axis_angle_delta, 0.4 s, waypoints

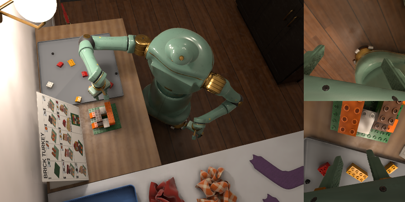R 527 -281 901, 0 0 -100, 96 -29 0, 46. L 286 292 495, 1 0 -100, -1 -100 0, 110. Base. Camera 962 141 2122, -41 -12 -90, -48 87 11

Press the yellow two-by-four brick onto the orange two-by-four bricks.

right position: -3.3 -7.0 -2.8; rotation: -0.01 0.01 1.00 28.4
left position: 0.0 0.0 0.0; rotation: -0.11 0.60 0.79 0.7
base: 0.0 0.0 0.0
